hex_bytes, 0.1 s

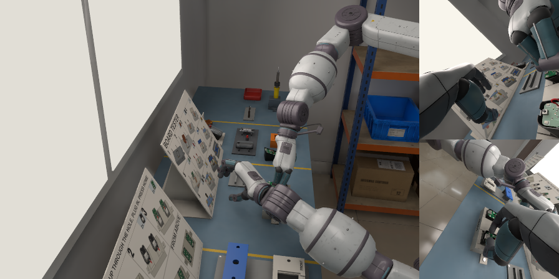R 240 815 1119, -9 100 2, -34 -1 -94, 4, tips 24 41 132, 27 75 133, 8 55 82. L 64 771 1070, -51 70 49, 29 68 -67, 57, tips 21 -19 153, 30 -97 155, 5 -97 154. Base. Camera 1660, 0 49 87, 100 0 0

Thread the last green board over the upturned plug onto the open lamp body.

7FE8007E3800800800F738008008007FC80C80F8007F3828800800800800800800850800800800800800800800800800800800800
